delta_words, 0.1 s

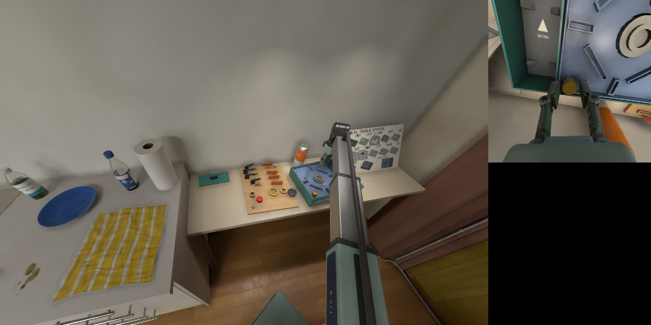R 493 692 716, 0 100 0, -89 0 -46, 35. Base. Camera 789, 0 70 72, 100 0 0

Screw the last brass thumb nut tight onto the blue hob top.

R right 0 ccw 33 B500500500
